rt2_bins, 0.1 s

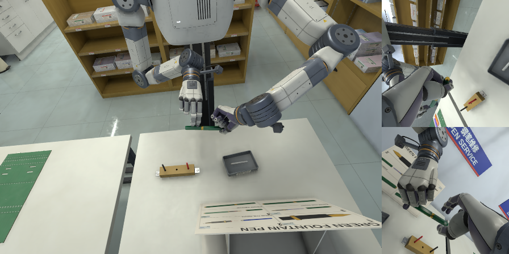R 415 -29 257, 50 -14 -85, 87 7 50, 36, tips 15 21 124, 24 72 125, 7 72 125, -10 40 66, -21 39 59. L 439 44 209, 13 -65 -75, 99 1 16, 0, tips 37 -61 113, 20 -42 63, 5 -40 64, -10 -37 59, -22 -37 55. Base. Camera 863 4 755, -64 -7 -76, 2 99 -11

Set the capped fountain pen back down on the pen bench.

0 130 127 125 128 128 128 159 128 128 128 128 128 128 128 128 128 128 128 128 128 128 128 128 128 128 128 128 128 255 128 128 128 128 128 128 128 128 128 128 128 128 128 128 128 128 128 128
